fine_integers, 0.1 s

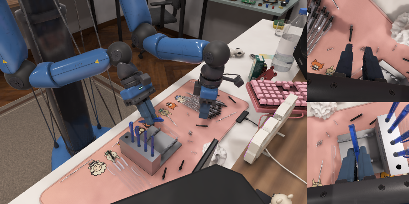R 452 -12 868, 59 -4 -81, -4 -100 2, 9. L 549 153 844, -1 -1 -100, 48 -88 0, 22. Base. Camera 792 -404 1375, -50 58 -64, 76 65 1
45213,-1191,86810,29593,-502,9712,939,54942,15287,84373,30399,7684,-165,2248,0,0,0

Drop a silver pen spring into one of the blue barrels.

43490,-4015,88851,27569,-646,14136,39,56428,10060,83109,30434,7267,-420,2248,13,6,0
